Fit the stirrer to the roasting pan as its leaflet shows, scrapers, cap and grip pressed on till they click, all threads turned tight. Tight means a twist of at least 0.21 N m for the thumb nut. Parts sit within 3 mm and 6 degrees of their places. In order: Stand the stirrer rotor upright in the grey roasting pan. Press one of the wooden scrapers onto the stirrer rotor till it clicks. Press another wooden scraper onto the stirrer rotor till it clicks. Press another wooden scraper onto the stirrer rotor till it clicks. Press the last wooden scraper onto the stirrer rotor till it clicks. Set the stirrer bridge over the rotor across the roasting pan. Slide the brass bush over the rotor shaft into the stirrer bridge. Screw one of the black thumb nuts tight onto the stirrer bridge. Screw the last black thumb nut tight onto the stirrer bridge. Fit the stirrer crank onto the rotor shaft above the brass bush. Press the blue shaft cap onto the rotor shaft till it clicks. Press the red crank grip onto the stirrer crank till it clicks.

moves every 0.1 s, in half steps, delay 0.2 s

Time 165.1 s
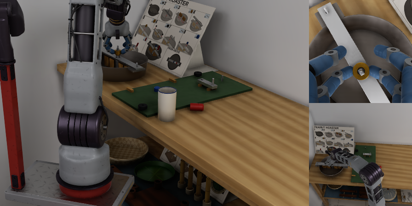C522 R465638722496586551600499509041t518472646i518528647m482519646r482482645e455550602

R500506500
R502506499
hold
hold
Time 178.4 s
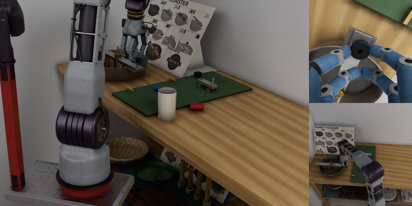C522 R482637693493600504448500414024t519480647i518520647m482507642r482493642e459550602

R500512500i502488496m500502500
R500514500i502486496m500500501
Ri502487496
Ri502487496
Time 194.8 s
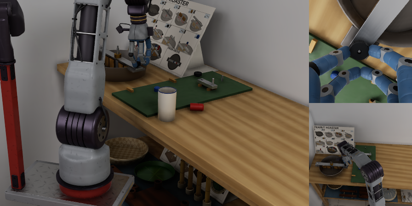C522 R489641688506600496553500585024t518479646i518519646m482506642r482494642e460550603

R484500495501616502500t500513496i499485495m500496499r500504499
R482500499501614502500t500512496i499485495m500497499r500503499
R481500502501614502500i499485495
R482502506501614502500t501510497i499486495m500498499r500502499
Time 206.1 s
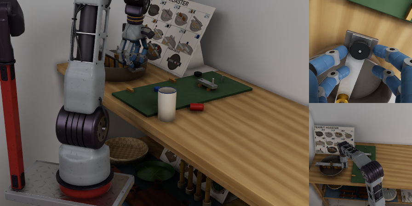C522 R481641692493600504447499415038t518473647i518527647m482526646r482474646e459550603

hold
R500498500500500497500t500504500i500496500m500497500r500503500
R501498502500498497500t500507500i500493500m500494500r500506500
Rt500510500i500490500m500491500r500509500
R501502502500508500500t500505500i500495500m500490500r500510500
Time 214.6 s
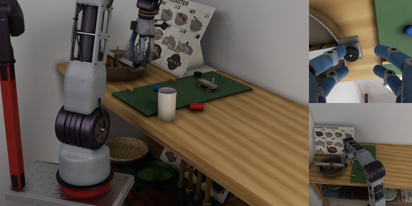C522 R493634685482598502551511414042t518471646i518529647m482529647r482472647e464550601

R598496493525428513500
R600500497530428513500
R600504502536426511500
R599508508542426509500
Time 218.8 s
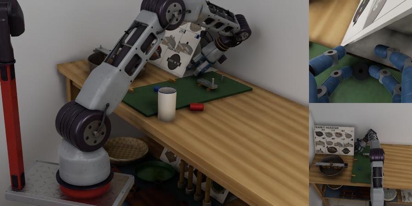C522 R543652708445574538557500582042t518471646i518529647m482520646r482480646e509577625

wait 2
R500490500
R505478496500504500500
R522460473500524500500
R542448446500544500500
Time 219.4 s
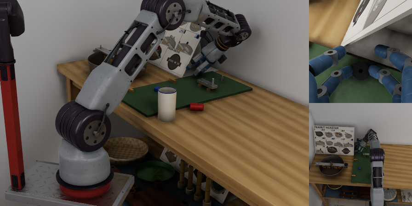C522 R543651708445574538558500582042t518471646i518529647m482520646r482480646e508577624

R556452428502558499500
R564470422502562499500
R570484420500566500500
R569498422500570500500
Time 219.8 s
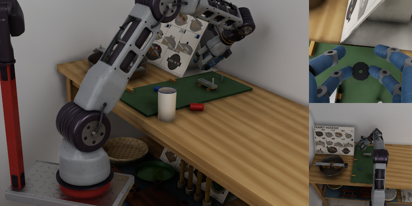C522 R551642698459574552578500562042t518471646i518529647m482520646r482480646e503568613

R562514430500576500500
R553528444502578499500
R527544479502568499500
R500552510499552498500
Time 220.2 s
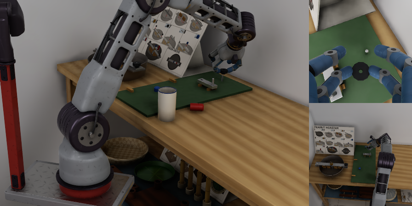C522 R569642681496574567600501506042t518471646i518529647m482520646r482480646e493557598

R491542517499528498500
R493524508499510498500
R497512502
R500504503
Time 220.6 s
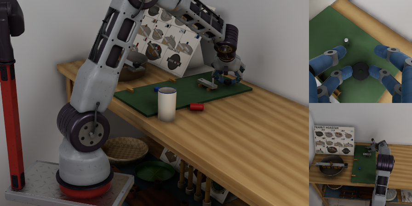C522 R571651681517574565597500474042t518471646i518529647m482520646r482480646e490556599

hold
R500500500
Rm500505500r500495500
Rm500511500r500489500
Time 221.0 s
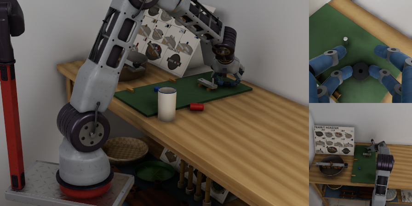C522 R570652681518574565597500474042t518471646i518529647m482520646r482480646e490556599

Rm500511499r500489499
Rm500512499r500488499
Rm500506500r500494500
Rm500501501r500499501
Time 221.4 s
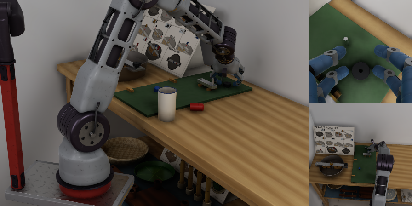C522 R570652681518574565597500474042t518471646i518529647m482529646r482471645e490556599

hold
Rm500498501r500502501
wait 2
R500490500m500497500r500502500
R500478500499496498500t500502500i500496499r500503500
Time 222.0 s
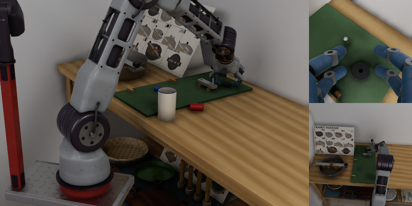C522 R570652681518574565597500474042t518471646i518529647m482532647r482468646e490556599

R501464502494478492500t500507499i500489498m500490498r500510499
R503458500486458485500t500500501i500501500m500499500r500502500
R506462501480438477500
R507472502475424474500t500496501i500506501
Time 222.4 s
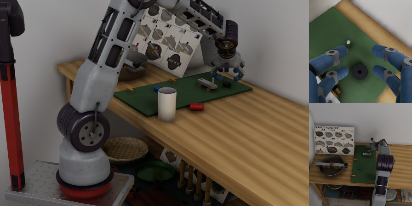C522 R570645681512576563599493490031t518475646i518523646m482525646r482474646e489556598

R508482501474420472500
R506488501474418472500
R507492502474418472500
R507494502475420471500
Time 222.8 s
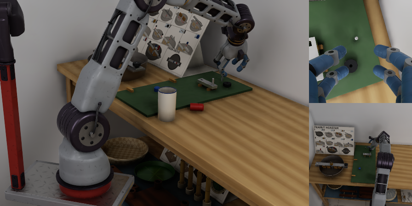C522 R571641681495587550583476550041t518471647i518528647m482529647r482472646e496560603

R505498504475420471500
R504502505474418472500
R505508504474418472500
R504512502475420471500
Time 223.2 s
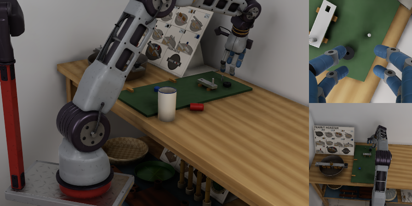C522 R572641681490596527532477592041t518471647i518529647m482529647r482472646e501566610

R502516503477426473500
R501518502479436476500
R500522503483450481500
R498520501489464486500
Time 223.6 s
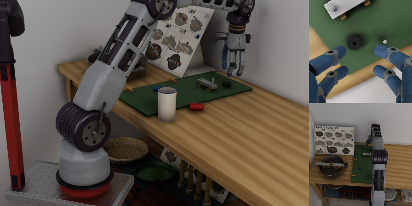C522 R573644681500600508474493596041t518471647i518529647m482529647r482472646e501568616

R500512500494480492500
hold
hold
hold
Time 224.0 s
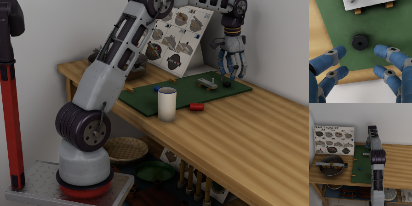C522 R574647681506600503457500590041t518471647i518529647m482529647r482472646e499567617

R498510501500502500500
R500520503
R501526502
R500528500
R500526500
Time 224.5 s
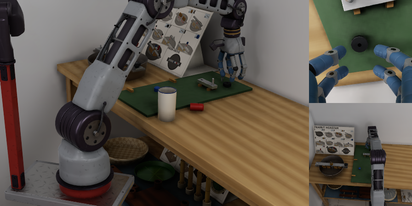C522 R574649681506600503458500591041t518471647i518529647m482529647r482472646e500568618

R500518500
R500508500
R500502500
hold
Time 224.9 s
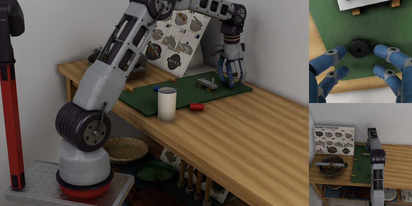C522 R574654681506600503458500591041t518471647i518529647m482529647r482472646e500569618

hold
Rt500505499i500497500m500496500r500503500
Rt500508499i500493500m500493500r500506500
Rt500506500i500490500m500490500r500509501
Rt500504500i500495500m500495500r500504500
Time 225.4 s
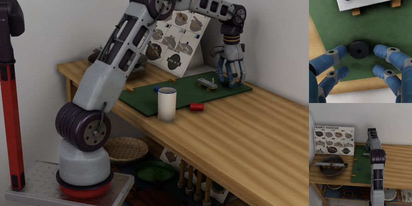C522 R574655681506600503458500591034t518475646i518526647m482526647r482474646e500569618

Rt500504500i500495500m500495500r500505500
Rt500507498i500491497m500491497r500509497
Rt500519492i500472488m500474488r500526488
Rt500529485i500458475m500462477r500538477
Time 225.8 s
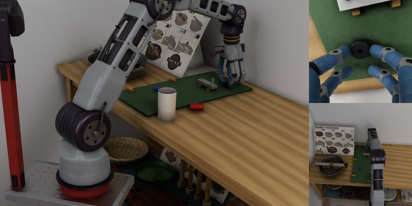C522 R574655681506600503458500591027t518479647i518522647m482519647r482480646e500569618

R500494500i500460477m500471482r500529482
R500484500t500527488i500462480m500479489r500521489
R485462506500486500500t500524489i500465482m500482490r500519491
R460434520500460500500t500523490i500466483m500483491r500517491
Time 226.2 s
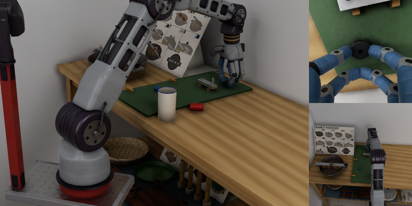C522 R574653681506600503458500591022t518481646i518519646m482505640r482495640e500568618

R435422534500446500500t500521491i500468485m500485492r500515492
R417434543500444500500t500520492i500470487m500487493r500513493
R406450549500444500500t500519493i500472488m500488494r500512494
R402460552498446501500t500518493i500473489m500489495r500511495
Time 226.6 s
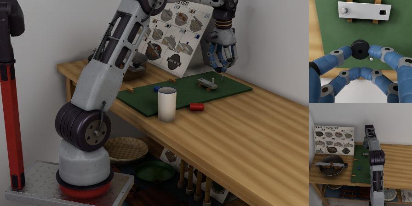C522 R561638688505600505429500571023t518481646i518520646m482505641r482494641e492563617

R400466553498450501500t500517493i500474489m500490495r500510495
R400472553500452500500t500516494i500476490m500491496r500508496
R397474553500452500500t500515495i500477491m500493497r500507497
R397478553500452500500t500514495i500478492m500494497r500506497
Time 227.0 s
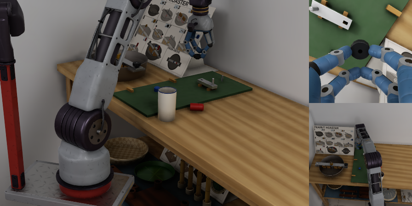C522 R539631699503600506407500538023t518480646i518520646m482505642r482494642e482560618

R398480555500452500500i500479492r500506498
R398482555500452500500t500513495i500481493m500495498r500504498
R397484556498452501500t500513496i500482494m500496499r500504499
R396486554500452503500t500512496m500497499r500503499
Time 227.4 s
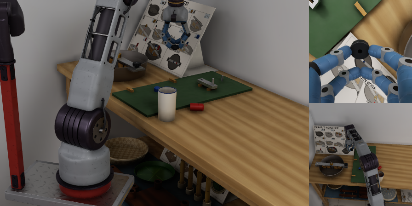C522 R519627709501600507400501507023t518480646i518520646m482506642r482494642e475559620

R397490556501452502500i500483494
R396488554500452500500t500511496i500484494m500498499r500501499
R396490554500452500500t500510497i500486495m500500499r500500499
R397492556501452502500t500509497i500487496m500501500r500499500
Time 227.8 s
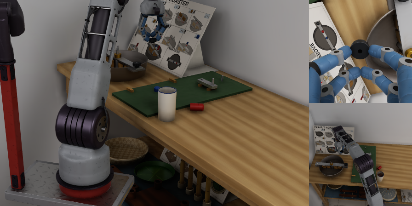C522 R493623723498600506406501466024t518480647i518520647m482506643r482493643e467561628

R397494556501450502500
R394498555500450500500t500510497i500486495m500499500r500501500
R394498555500448500500t500511496i500484494m500498499r500502499
R397500556500446500500
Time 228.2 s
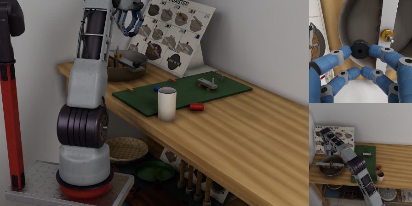C522 R473622733496600505422500437024t518480647i518520647m482507643r482492643e462565635

R403504554500446500500i499485495
R409508549500446500500
R428514537500448500500
R454516525501456502500
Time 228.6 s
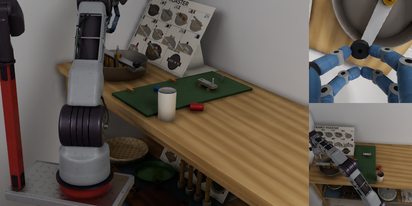C522 R448623746495600503459500409024t518480647i518520647m482507642r482493642e452577651

R475512514500472503500m500498499
R489506506500488500500
R498502501i499484494r500502499
R502498499501500502500
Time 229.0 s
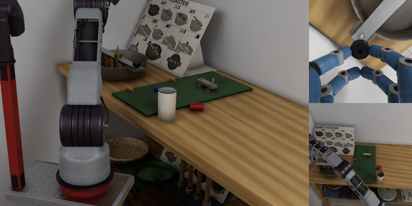C522 R441625749493600501480500402024t518480647i518520647m482507642r482493642e449582656

hold
hold
R500512497500500503500
R501524494
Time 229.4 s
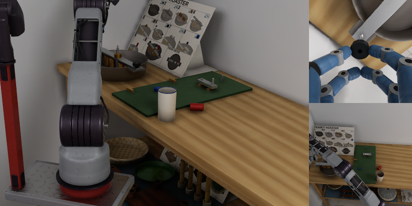C522 R441625749493600502481500402024t518480647i518520647m482506642r482493642e449582655

R502532496500500503500
R502536499
R502534499
R499528498t501512496i499484494m500497499r500503499
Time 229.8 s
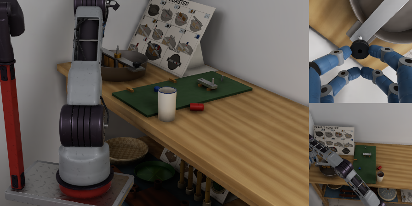C522 R441632749491600501481500402024t518480647i518520647m482506642r482493642e450580653

R500522500i499484494
R500516500i499484494
R500514500t500511496i499484495r500502500
R498514501i499485495m500498500
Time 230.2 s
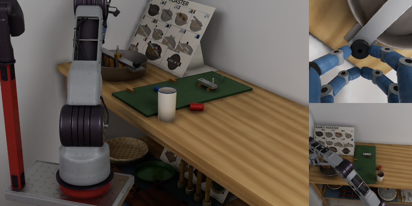C522 R441637748491600501481500402024t519480647i518520647m482506642r482493642e450579653

R500516500
R500514500
Rt500510497i499486496m500500499r500501500
Rt500509497i499488496m500501500r500499500
